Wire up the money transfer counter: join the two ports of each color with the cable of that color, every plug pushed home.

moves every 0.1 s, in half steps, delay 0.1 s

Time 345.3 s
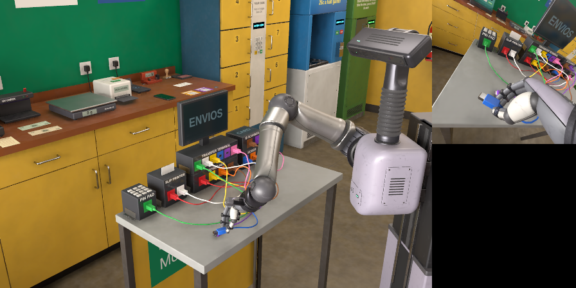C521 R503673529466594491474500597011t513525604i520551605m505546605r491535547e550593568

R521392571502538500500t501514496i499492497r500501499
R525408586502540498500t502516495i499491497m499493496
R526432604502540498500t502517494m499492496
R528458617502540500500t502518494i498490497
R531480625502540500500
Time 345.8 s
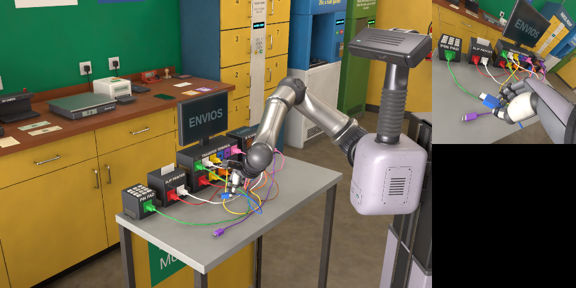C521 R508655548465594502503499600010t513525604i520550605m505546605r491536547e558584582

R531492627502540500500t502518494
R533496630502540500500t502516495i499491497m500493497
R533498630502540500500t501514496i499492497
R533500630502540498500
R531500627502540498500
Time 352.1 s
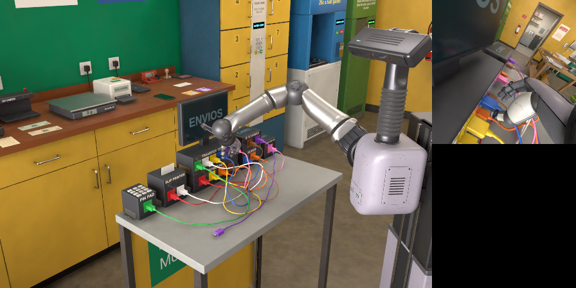C521 R507662633476592532575497566026t512520604i520559605m505559605r492534555e568596615

R540460431498480500500
R538464410498470500500
R529472403498460498500
R512482399500456498500
R500490399498452498500
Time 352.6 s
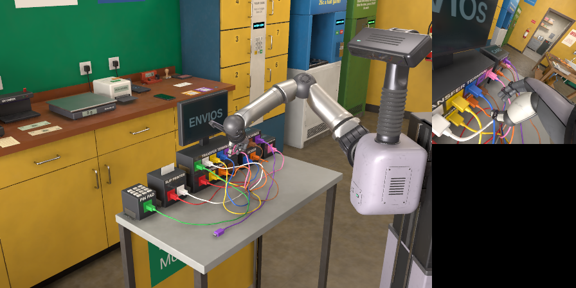C521 R513655619471592527564497577026t512520604i520559605m505559605r491534556e575590616

R490494398498452498500
R486496397498452498500
R484498399498452498500
R484498399498452498500
R482498399498452498500
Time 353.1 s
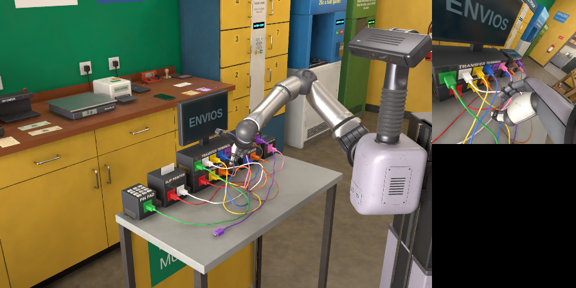C521 R511654598465592515533497594026t512520604i520559605m505559605r491534556e573585610

R482498399498452498500
R482500399498452498500e476496468
R484504399498452498500
R483512401498452498500
R485524403498452500500
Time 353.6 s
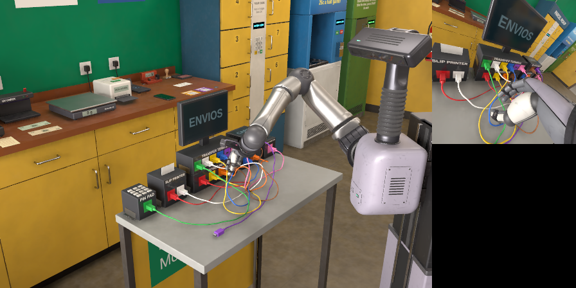C521 R507654576464593502498497600026t512520604i520559605m505559605r491534556e568584603

R486538409498452500500
R489552416498452498500
R492566424498452498500
R495576433498452498500
R496580441496454497500
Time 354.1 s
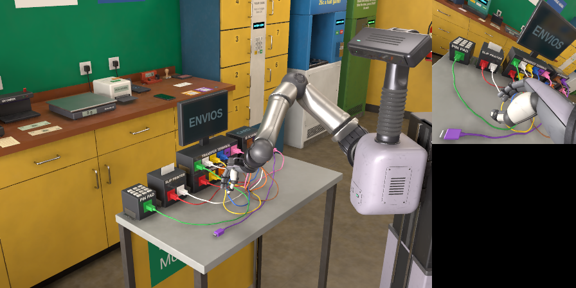C521 R504665556467594488461498592026t512520604i520559605m505559605r491534556e560587594

R497576447496456497500
R499554464498468500500
hold
R503508492
hold
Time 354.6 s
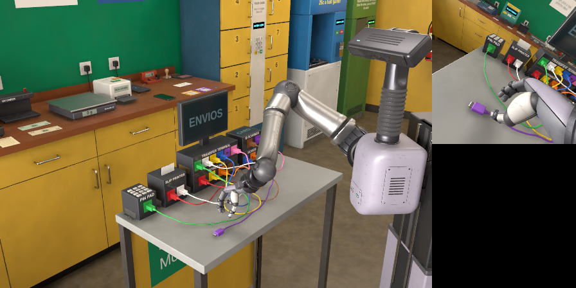C521 R503677547472594479440500580026t512520604i520559605m505559605r491534556e555591592

hold
hold
R491524493
R484548488
R482564485
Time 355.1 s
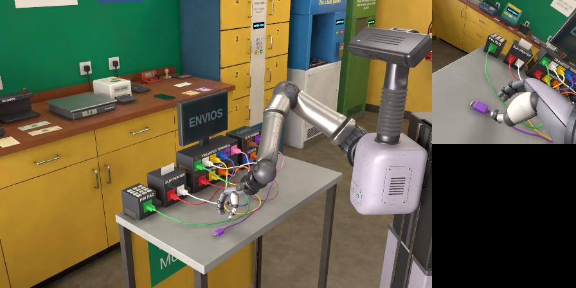C521 R502680546472594479440500580026t512520604i520559605m505559605r491534556e553594590

R486560486
R493546491
R499530496
R500516498
Rt500504500i500496500m500496500
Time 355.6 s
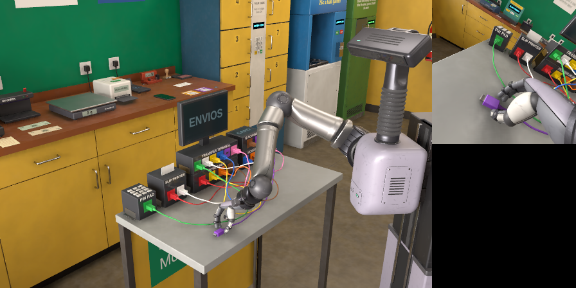C521 R500690545472594479440500580026t512520604i520559605m505559605r491534556e549599586

Ri500495500
R502500498t500504500i500495500m500495500
Rt500504500i500494500m500495500
Ri500495500m500496500
Rt500503500i500494500m500495500
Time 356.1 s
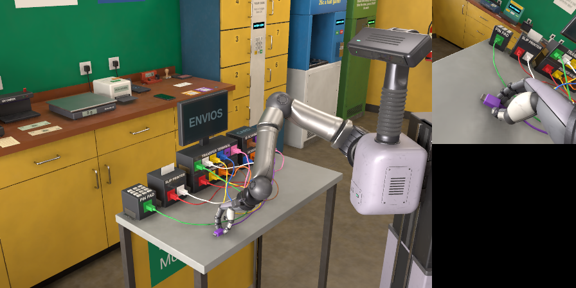C521 R500690545472594479440500580015t512525604i520552606m506552605r491534556e549600586

Rt500499500i500500499m500495500
Ri500500499m500495500
R500498498m500495500
R500496498t501506499i500496500m500499500
R500492498t501514496i499493498m499497498r500500498
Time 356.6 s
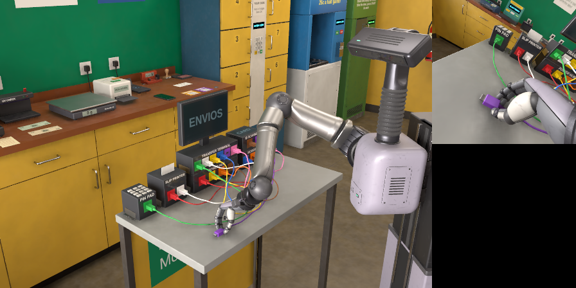C521 R500690545472594479440500580013t512523605i520551605m506547606r491534556e549599586

R500482498t502520494i498490497m499495496
R500470498t501514496i498492497m499496497r500500497
R502454498m500495498
R502446498r500500498
R502456498r500500498
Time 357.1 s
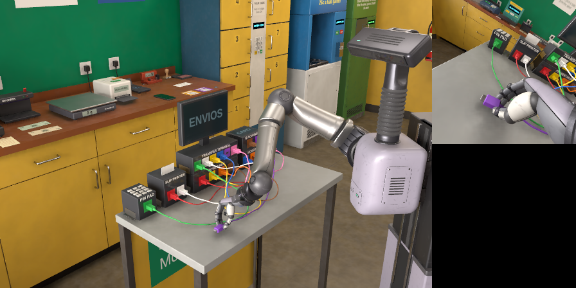C521 R500685545472594479440500580011t512526604i520550605m505548605r492534553e550597587

hold
Rr500500498
hold
Rr500500498
hold
R505480507500508500500
R509446521500520500500r500501498e521478521
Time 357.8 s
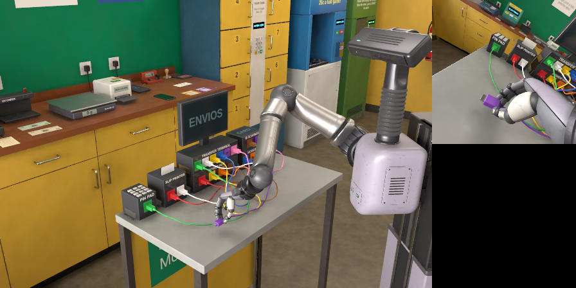C521 R500681545472594479440500580011t512526604i520550605m506548605r492534549e552594588

R515416534500534500500
R521402541500542500500
R525402550500546500500t502514496r500501499
R528410560502546500500t502516495i499491497m499494497
R532426573502546500500t503518494i499490496m499493496r500501500
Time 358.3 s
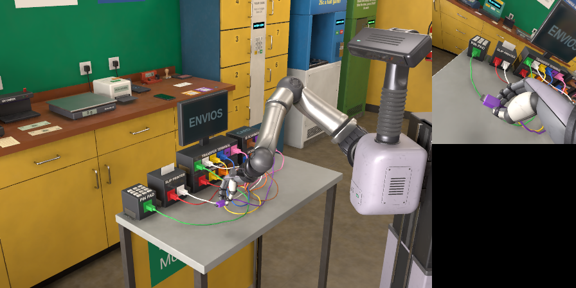C521 R503665552468594485459500591011t512526604i520550605m506548605r491535547e559587593

R537444586502546500500t503519493i498489496m499492496
R540466594502548500500
R541482598502548500500t503519494
R543492601502548500500
R543496601502548500500
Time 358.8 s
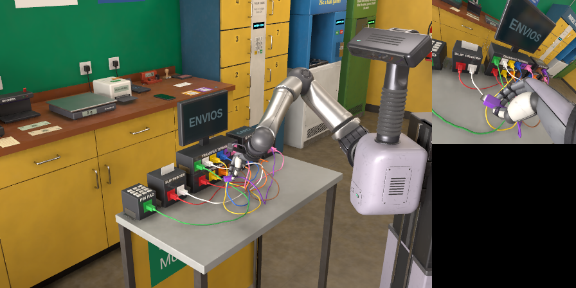C521 R510654571465594498493500600010t512526604i519550605m505547605r491536547e568583602

R543498601502548500500
R542500603502548500500
R542500603502546500500t502517494i499489497m500493497
R542500603502546500500t502516495i499490497m500494497
R543500601502546500500t502515495e541528552
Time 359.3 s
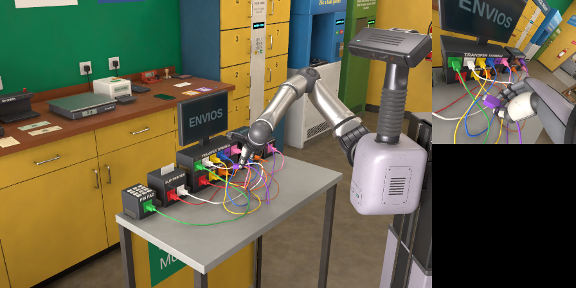C521 R520654596466593512530499595010t512526604i520550606m505547605r491536547e579586615

R541500600502548500500t502514496e542532550
R534502604502548500500t502516495m500493497
R522506606502548500500t502518494i498489496m500492496
R504516603502546500500t502516495i498490497m500493497
R482526599502546500500t502515496i499491497m499494498
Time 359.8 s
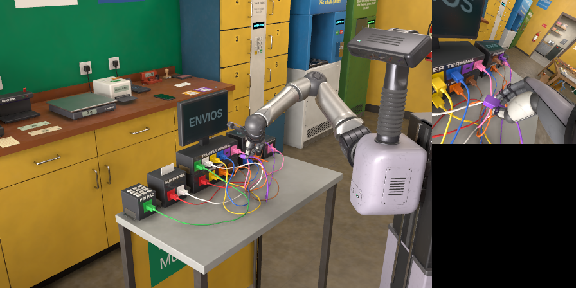C521 R527655616471593522558499581010t512526605i520550606m505547605r491536547e586591623

R462532588502542500500t502516495m499494497
R450534572502532500500t502518494i498489496m499492496
R455528550502520500500t503520493i497488496
R472516526502510500500t503521493m499491496
hold
